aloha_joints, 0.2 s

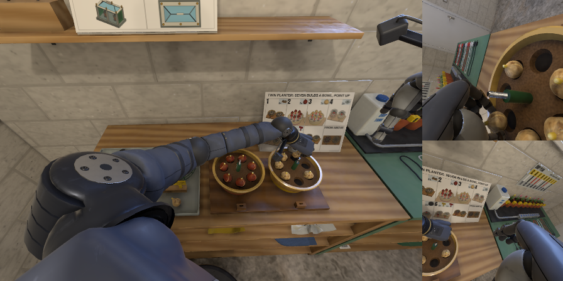R joints 98 20 -70 97 -116 102 -111, 553 -27 462, 0 0 -100, 100 0 0, 96, tips 15 -12 123, 21 106 124, 4 106 125, -13 107 122, -28 104 102. L joints 48 19 -46 68 -127 50 128, 695 94 121, 44 13 -89, -32 95 -2, 17, tips 15 -24 124, 15 -67 125, 7 -45 63, -10 -42 56, -22 -41 51. Torso joints 847. Base. Head 43 47. Camera 109 54 698, 49 46 -74, 68 -73 0
[0.841, 0.334, -0.811, 1.182, -2.213, 0.877, 2.227, 0.18, 0.015, -0.024, 0.124, 0.015, -0.067, 0.125, 0.007, -0.045, 0.063, -0.010, -0.042, 0.056, -0.022, -0.041, 0.051, 1.712, 0.353, -1.215, 1.697, -2.028, 1.777, -1.931, 1.00, 0.015, -0.012, 0.123, 0.021, 0.106, 0.124, 0.004, 0.106, 0.125, -0.013, 0.107, 0.122, -0.028, 0.104, 0.102, 0.847, 0.000, 0.000, 0.000, 0.753, 0.826]

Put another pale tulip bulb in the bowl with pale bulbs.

[0.840, 0.332, -0.811, 1.177, -2.214, 0.873, 2.225, 0.02, 0.016, -0.036, 0.122, 0.017, -0.056, 0.122, 0.007, -0.045, 0.063, -0.010, -0.042, 0.056, -0.021, -0.041, 0.052, 1.711, 0.354, -1.215, 1.697, -2.027, 1.776, -1.932, 1.00, 0.015, -0.012, 0.123, 0.021, 0.106, 0.124, 0.004, 0.106, 0.125, -0.013, 0.107, 0.122, -0.028, 0.104, 0.102, 0.847, 0.000, 0.000, 0.000, 0.753, 0.826]
